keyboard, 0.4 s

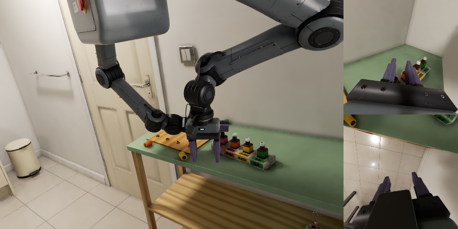R 48 415 677, 0 100 0, 97 0 -26, 60. L 153 431 916, 99 13 -11, -11 0 -99, 27. Base. Camera 538, -5 36 93, 99 14 0

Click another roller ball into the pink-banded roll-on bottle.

L> a45 f13 w83 i2 e3 j14 z9
